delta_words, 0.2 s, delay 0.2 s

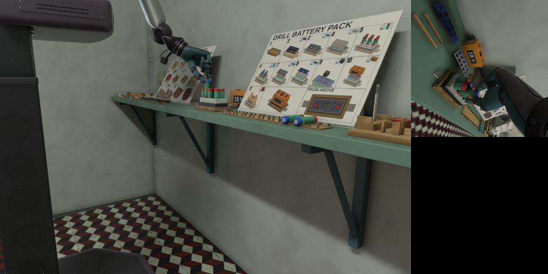R 4 -3 1068, 36 77 -52, 84 -3 54, 5, tips 16 32 124, 16 60 125, 7 45 63, -10 43 56, -22 42 50. Base. Camera 907, 0 19 98, 100 0 0

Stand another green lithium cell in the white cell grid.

R right 2 down 8 away 2 tipnear 2 tipleft 1 close 5t501516495i503486495m500500500r500500501l500500500 B500500500
